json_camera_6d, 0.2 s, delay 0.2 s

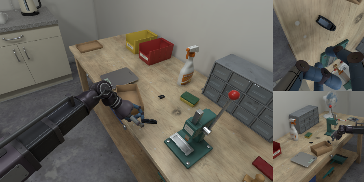R 14 144 748, 63 59 50, 77 -46 -44, 35, tips 0 29 102, 20 12 147, -20 12 147. Camera 673, 4 -75 -67
{"arm": {"position": [0.014, 0.144, 0.748], "rotation": [0.035, -0.663, 0.748, 0.773, -0.456, -0.441], "gripper": 0.035, "thumb": [0.000, 0.029, 0.102], "index": [0.020, 0.012, 0.147], "middle": [-0.020, 0.012, 0.147]}}

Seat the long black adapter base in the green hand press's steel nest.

{"arm": {"position": [0.048, 0.114, 0.786], "rotation": [0.073, -0.662, 0.746, 0.781, -0.427, -0.456], "gripper": 0.034, "thumb": [0.000, 0.029, 0.102], "index": [0.020, 0.012, 0.147], "middle": [-0.020, 0.012, 0.147]}}
